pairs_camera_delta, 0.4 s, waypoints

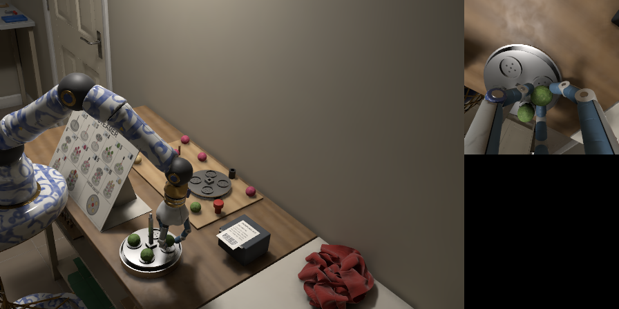R -186 249 1306, -18 81 55, 63 53 -57, 31, tips 0 -23 146, 21 11 147, -21 11 146. Base. Camera 1861, 9 -84 -53

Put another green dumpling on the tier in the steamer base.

position x=-2 y=+12 z=+8 rotation rx=+0.1 ry=-0.3 rz=-0.4 grip=-14 thumb thumb_x=+0 thumb_y=+4 thumb_z=-2 index index_x=-5 index_y=-3 index_z=-2 middle middle_x=+5 middle_y=-3 middle_z=-2 | base forward=+0 left=+0 turn_left=+0.0
